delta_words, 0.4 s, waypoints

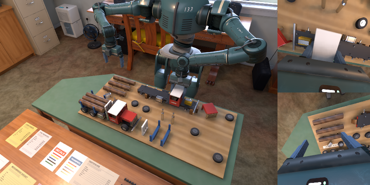R -196 657 960, 0 100 0, 87 0 -49, 110. L 176 744 742, -10 98 -18, -87 0 48, 57. Base. Camera 845, -4 69 72, 100 6 0

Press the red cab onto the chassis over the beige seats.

R right 0 L down 19 tipaway 0 close 12 B500500500
